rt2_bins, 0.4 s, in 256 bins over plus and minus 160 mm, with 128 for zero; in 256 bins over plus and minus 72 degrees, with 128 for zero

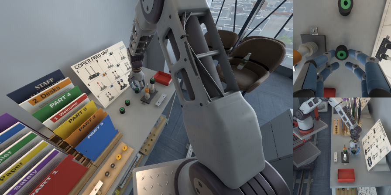R 886 145 49, 0 0 -100, 58 81 0, 28, tips 18 -23 146, 18 21 146, -18 16 145, -18 -16 145. Head -9 47. Camera 307 177 574, 67 -11 -73, -16 -99 0

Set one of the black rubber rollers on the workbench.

0 129 129 111 129 128 129 229 128 124 129 128 134 130 128 129 129 128 127 129 128 128
